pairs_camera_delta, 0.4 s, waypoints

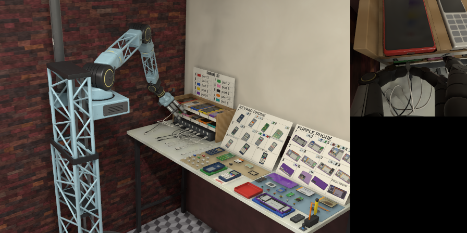R 2 -36 2905, 53 66 52, 48 27 -83, 4, tips 0 -16 157, 30 95 176, 0 12 161, -30 95 176. Camera 1063, 1 -94 -34

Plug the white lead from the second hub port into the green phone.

position x=+7 y=-2 z=+4 rotation rx=+0.1 ry=+0.1 rz=-0.1 grip=-4 thumb thumb_x=+0 thumb_y=+14 thumb_z=-8 index index_x=+0 index_y=+0 index_z=+0 middle middle_x=+0 middle_y=-26 middle_z=-18 ring ring_x=+0 ring_y=+0 ring_z=+0
